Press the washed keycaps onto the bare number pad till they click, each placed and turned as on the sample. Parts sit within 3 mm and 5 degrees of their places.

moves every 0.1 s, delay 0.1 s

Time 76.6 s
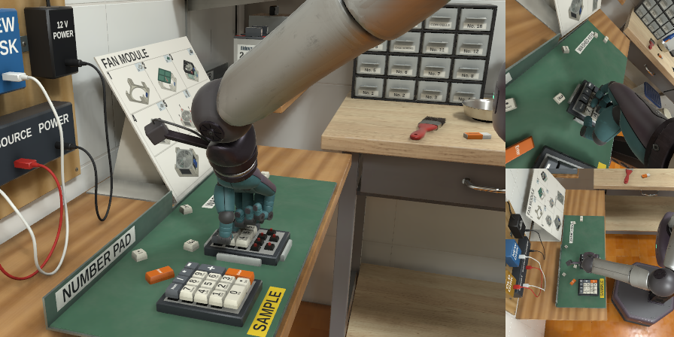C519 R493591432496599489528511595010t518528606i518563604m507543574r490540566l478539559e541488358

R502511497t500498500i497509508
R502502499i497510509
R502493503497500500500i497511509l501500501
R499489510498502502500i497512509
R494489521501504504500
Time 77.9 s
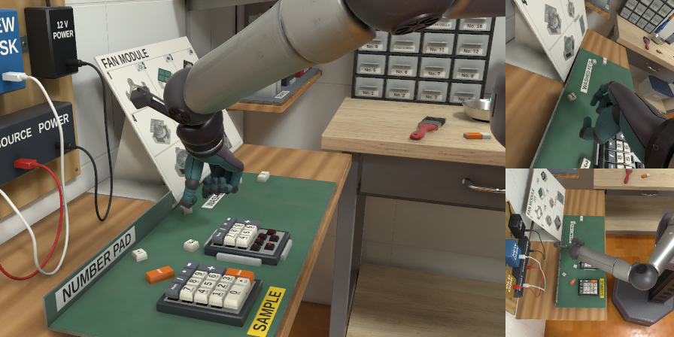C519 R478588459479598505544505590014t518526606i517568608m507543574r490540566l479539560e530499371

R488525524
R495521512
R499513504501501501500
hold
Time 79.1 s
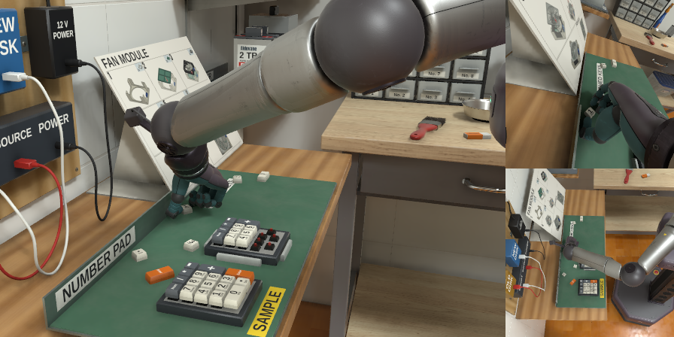C519 R471597472472595517551500586014t518526606i518567608m507543574r490540566l479539560e527512379

Rt500502500i500495500
Rt500503500i501495500
Rt500503500i501495500
Rt500503500i501495500
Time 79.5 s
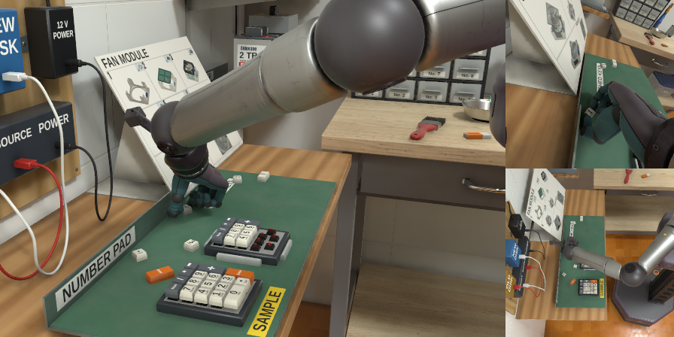C519 R471597472472595517551500586007t518530607i518561608m507543574r490540566l479539560e527512379

Rt500500499i500499500
Rt500501499i500499499m500500499r500500499l500500499
R501499501m500500498r500501498l500500498
R501495501t500502499i500498499m500500497r500500497l500500497
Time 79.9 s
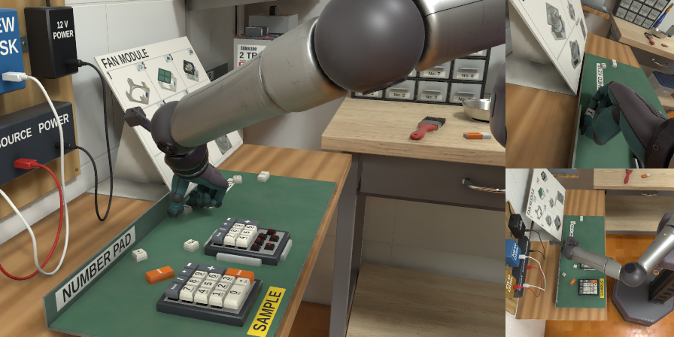C519 R471597472472595517551500586006t517530606i518559608m507543573r490540565l479539559e527512379

R505486496500499500500i500497499
R511474488500497500500m500500498r500500498
R521467473500494500500l500501499e517472465
R534467457500490500500e531466448
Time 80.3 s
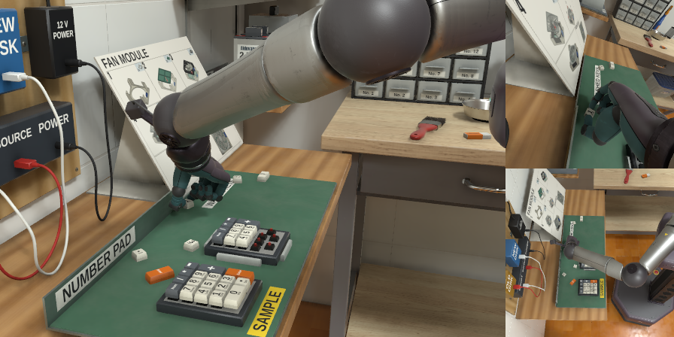C519 R471594471472595516550500586006t517531606i518560608m507543571r491540563l479539557e528509377

R544475444500487500500
R551485436500485500500
R553495433500485500500
R553503433500484500500
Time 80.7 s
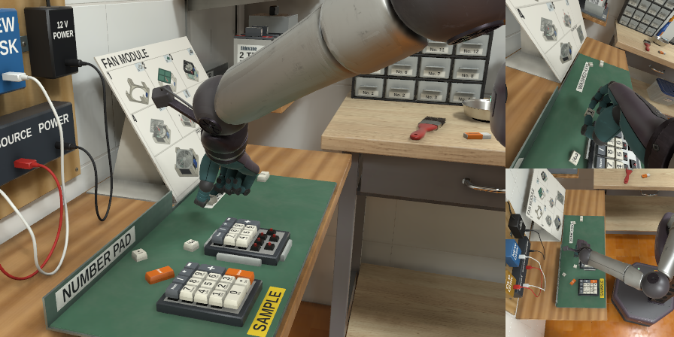C519 R485585453470595512537500593006t517531606i518560608m507543570r490540562l479540556e539498360

R548509440500486500500
R539511453500489500500
R527510469500493500500
hold
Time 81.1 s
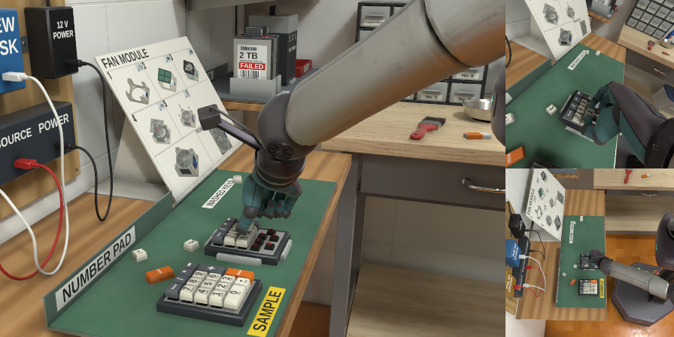C519 R499588434468594508523500597006t517531606i518560608m507543570r490540562l479540556e556492345

R507503493
hold
R501500500
hold
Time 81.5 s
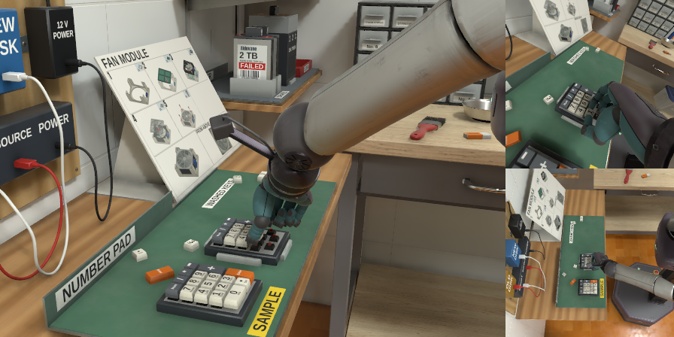C519 R501589431468594507521500598006t517531606i518560608m507543570r490540562l479540556e560491343

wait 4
R501502501500498500500
R501505501500497500500
R501508501500497500500e499505500
R501509501t500501500e499507500
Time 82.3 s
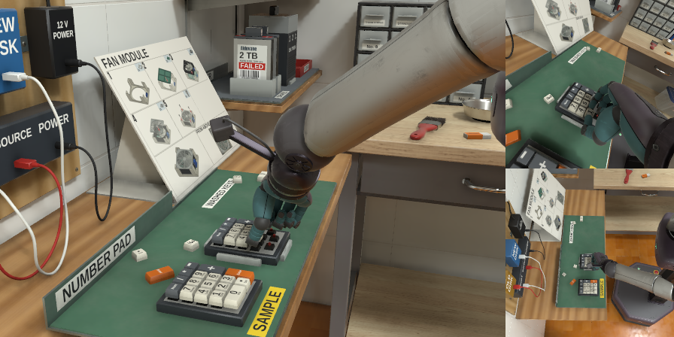C519 R501590431468595506519500598006t517531606i518560608m507543570r490540562l479540556e559491343

Rt500501500i500499500e501508499
Rt500499500i500501500
Rt500496501i500504500
Rt500495500
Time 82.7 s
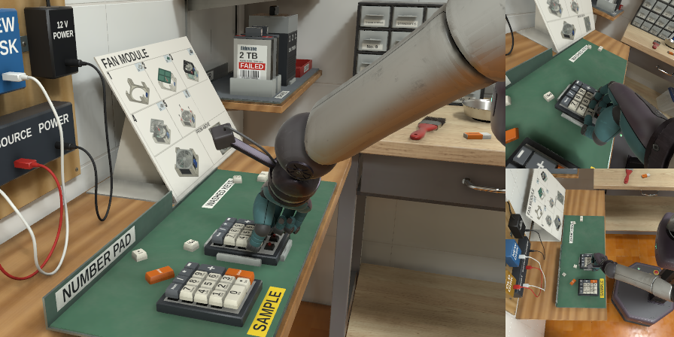C519 R501592431468595506519500598006t517530607i518560609m507543570r490540562l479540556e559493343

Rt500497500i499505500m500500501r500500501
Rt500501499m500500502r500500502l500500502
Rm500500503l500499502
Ri500500499r500500502l500499503
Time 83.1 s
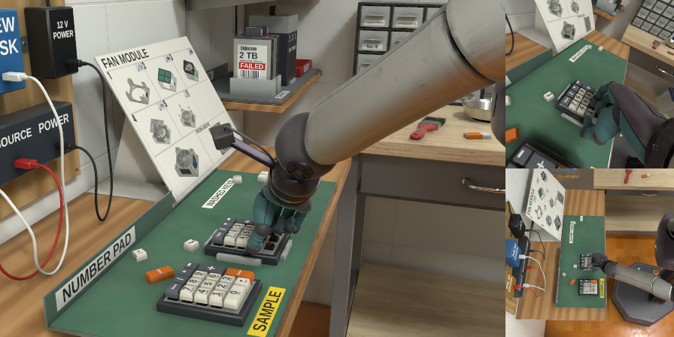C519 R501592431468595506518500598012t517527607i517566608m507543571r491540563l479540557e559493343

Ri500500499m500500502r500500502l500500501
Rl500500501
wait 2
R501495501
R501491499498500497500
R501491491489499483500
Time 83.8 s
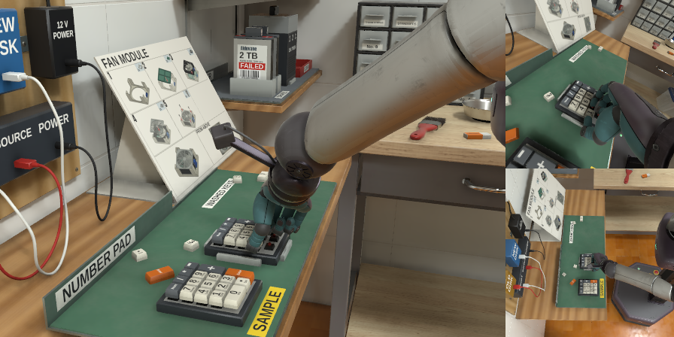C519 R501591431468595506518500598011t517529606i517566608m507543574r491540566l478539559e559493343

R500494483480498470500
R499498484481497471500
R499502490487498481500
R501509493
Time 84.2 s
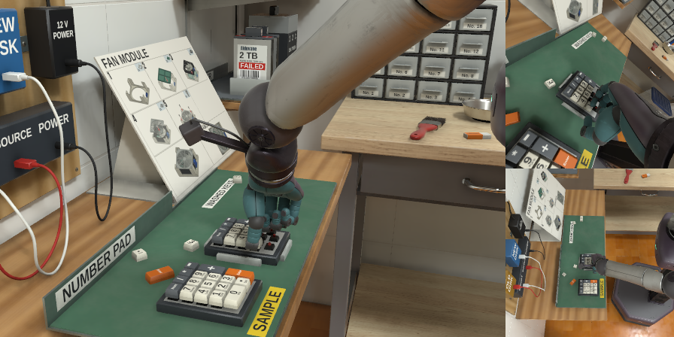C519 R502590426493599489518512598011t517529606i517566607m507543574r491540566l478539559e550482351

R501515494
R502516495
Ri499503504
Ri499504506
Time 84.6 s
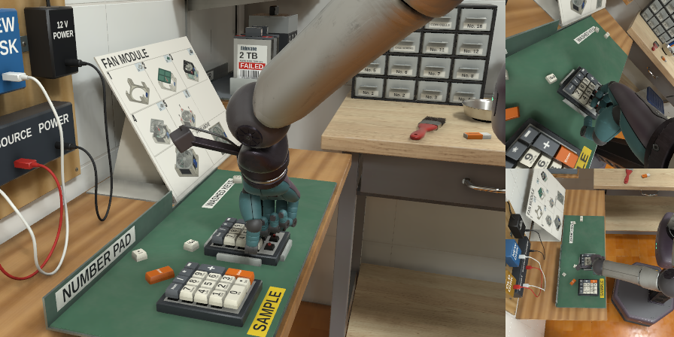C519 R502592426497599488519513597009t517529606i519563603m507543574r491540566l478539559e547481354

Ri498505508
Ri498506509
Ri498506510
R501510496t500498500i497509510
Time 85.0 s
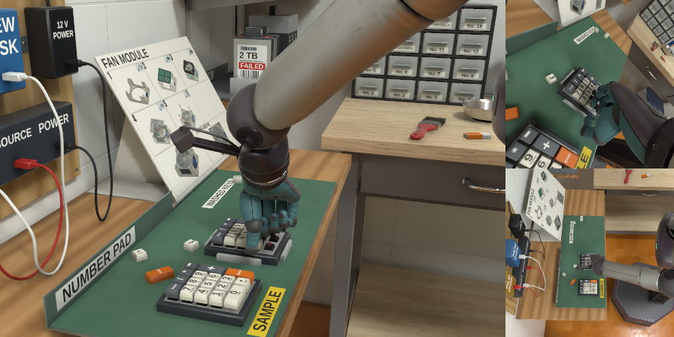C519 R502592426497599488519512598009t517529606i518563603m507543574r491540566l478539559e547482353

R501501498i497511510
R502492501i497512510
R501489510499499500500
R501490524500498501500i498510505
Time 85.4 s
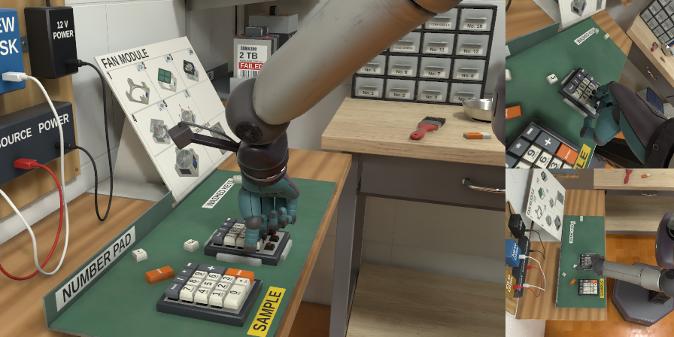C519 R502590425497599487518513598013t517527606i517567610m507543574r491540566l478539559e548480353

R498491544502497503500e481496518
R495493560504496504500i500501499e472499527
R493495572506495504500i501494495
R492497578507494505500i502493495
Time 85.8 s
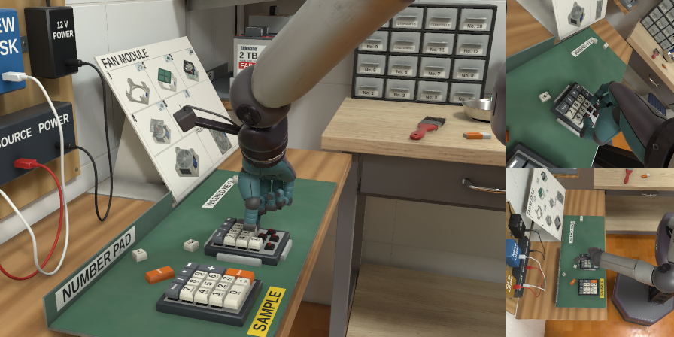C519 R501587436496599489515512598017t517527606i515575613m507543574r491540566l478539559e543478358

R493498580507494505500i501495496
R493499581507494506500
R493499581507494506500i500499499
R493499581507493506500
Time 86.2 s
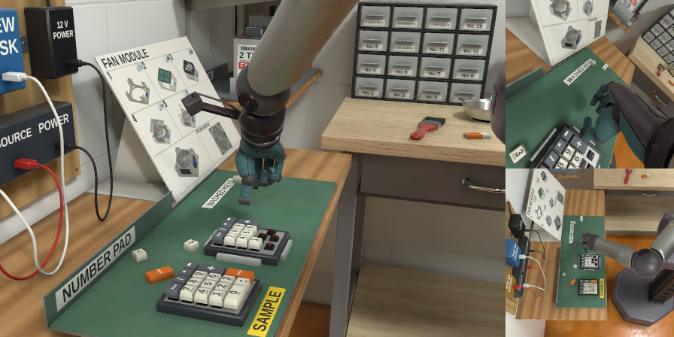C519 R497587464491600496507504600014t517527606i517568608m507543574r491540566l478539559e530477374

R493499580507493506500
R494500580507493506500
R493504580507493506500
R493510577506494506500
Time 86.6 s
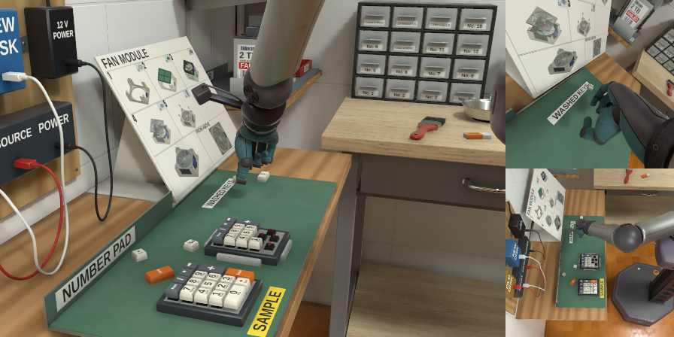C519 R495587489485599503500497600014t517527606i517568608m507543574r491540566l478539559e521472400

R495518564505495505500
R497524548504496504500
R499525528
R500521514
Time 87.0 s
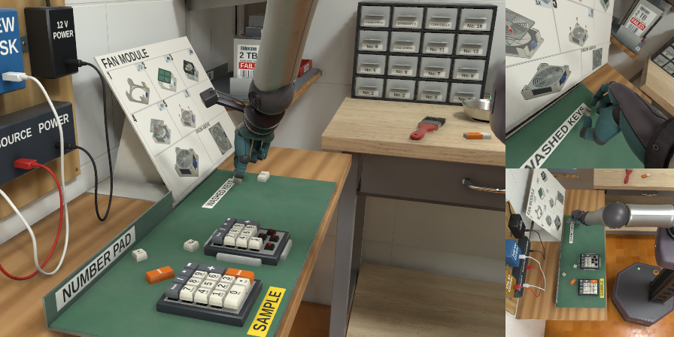C519 R493592508481598506495492600014t517527606i517568608m507543574r491540566l478539559e519473425

R500514505
R501507501500500501500
hold
hold
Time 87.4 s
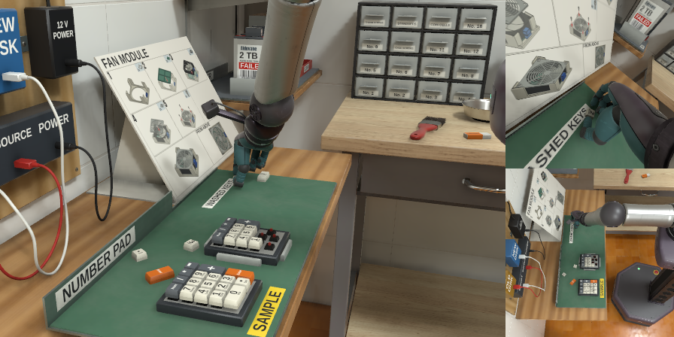C519 R492597512479598507494491599014t517527606i517568608m507543574r491540566l478539559e518478430

hold
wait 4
Rt500504500i500495500
hold
Rt500504500
